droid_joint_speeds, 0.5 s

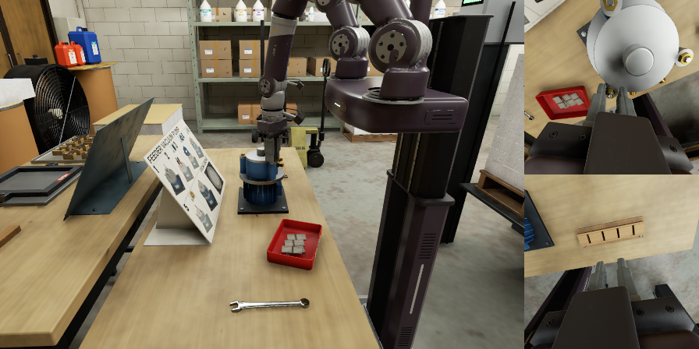R joints 46 28 28 115 2 8 -48, 272 -405 230, 1 0 -100, 1 -100 0, 20. L joints -42 34 36 96 1 13 2, 317 -44 188, -1 0 -100, -64 -77 0, 20. Torso joints 894. Base. Camera 373 894 534, -2 -92 -40, -100 3 -1

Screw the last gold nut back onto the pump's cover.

[0.00, 0.00, 0.00, 0.00, 0.00, 0.00, 0.00, 0.78, 0.00, 0.00, -0.01, 0.01, -0.03, -0.01, 2.05, 0.79, 0.000, 0.000, 0.000, 0.000]
